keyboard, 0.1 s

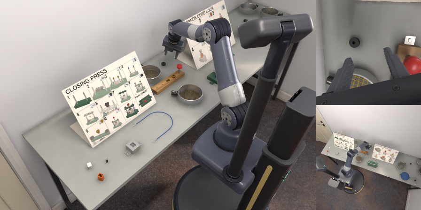R 81 948 1366, -7 96 28, 91 18 -38, 54. Base. Camera 1060, 0 71 71, 100 0 0

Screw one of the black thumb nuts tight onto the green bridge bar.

> a13 f8 w3 k3 q2 l1
